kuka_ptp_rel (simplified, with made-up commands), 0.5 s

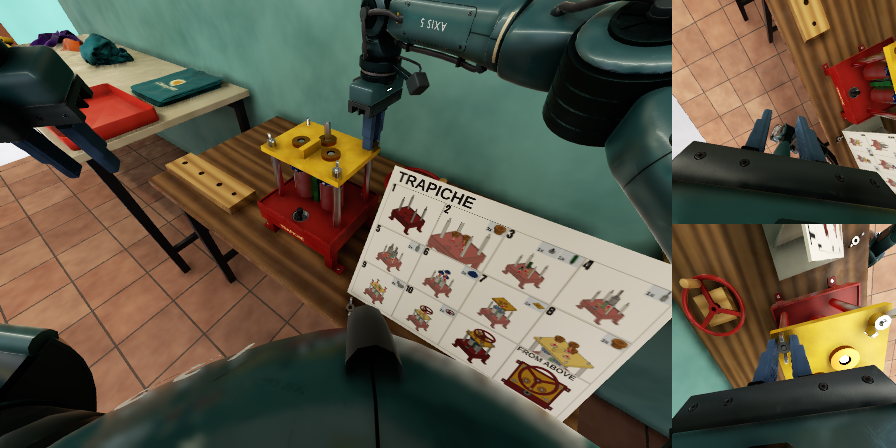R joints 107 -3 -111 40 -62 89 -17, 588 -15 265, 0 0 -100, -84 55 -1, 17. L joints 127 80 -90 128 -76 109 -112, 333 342 355, 25 8 -96, 34 -94 1, 34. Torso joints 326. Base. Head 6 48. Camera 107 8 532, 67 7 -74, 11 -99 0

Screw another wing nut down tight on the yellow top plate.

R: PTP_REL {A1 2.01, A2 -0.95, A3 -5.88, A4 0.12, A5 5.85, A6 -1.93, A7 57.91}
R: GRIP(7.5)
